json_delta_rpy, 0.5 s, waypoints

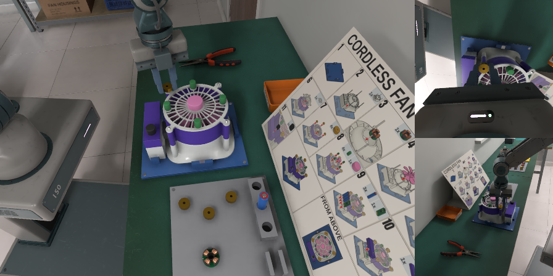R 438 144 124, 0 -1 -100, 90 43 0, 22. Camera 605 -335 542, -10 61 -78, 99 10 -5

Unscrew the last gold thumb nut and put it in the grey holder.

{"arm": {"position": {"x": 0.3, "y": 0.5, "z": -1.0}, "rotation": {"roll": 0.2, "pitch": 0.4, "yaw": 68.0}, "grip": 0.00}}
